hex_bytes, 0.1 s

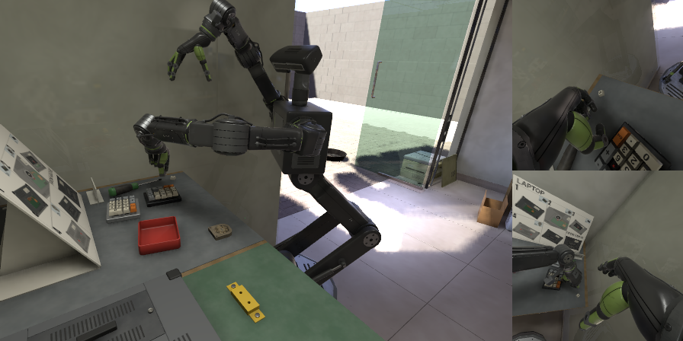R -211 57 950, 0 100 0, -99 0 -12, 96, tips 15 -12 123, 21 106 124, 4 106 125, -13 107 122, -28 104 102. L -315 394 929, 1 100 -1, 13 -1 -99, 14, tips 18 -26 106, 17 -68 108, 6 -43 74, -10 -41 66, -21 -39 59. Base. Camera 456, 2 37 93, 100 -4 0

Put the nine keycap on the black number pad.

8027FB7FF8008008000008008008008008008008008008008008008008008008008016F88067FB8008E2DBD800800800800800800800800800800800800800800800800800800
